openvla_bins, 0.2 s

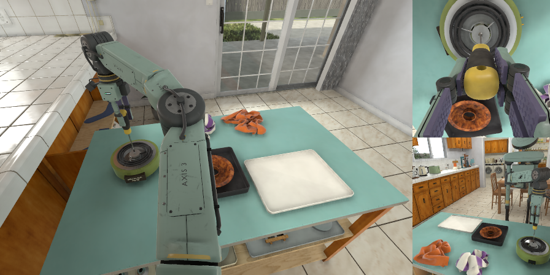R -303 -70 688, 0 77 64, 2 -64 77, 31. Base. Head -22 40. Camera 642, 0 -77 -64

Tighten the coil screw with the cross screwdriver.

128 128 129 128 61 71 2 128 128 128 128 128
